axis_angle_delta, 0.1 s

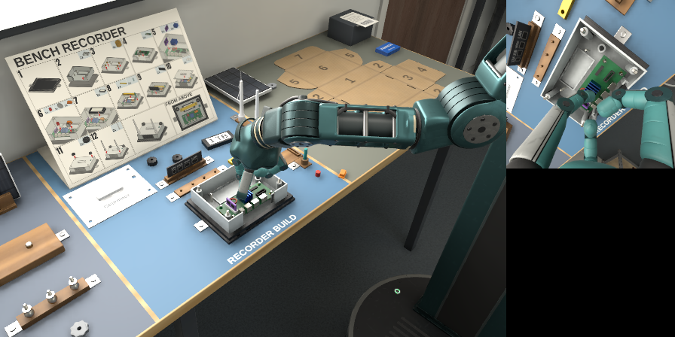R 382 -417 872, 1 -24 -97, -5 97 -24, 10, tips 0 0 153, 17 10 113, -17 10 112. Base. Camera 846 68 1486, -54 -54 -65, -71 70 1

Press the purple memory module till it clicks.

position: 0.1 -0.3 0.4; rotation: 1.00 0.06 0.00 10.8; gripper: 1.0; thumb: 0.0 0.0 0.0; index: 0.0 0.0 0.0; middle: 0.0 0.0 0.0
base: 0.0 0.0 0.0
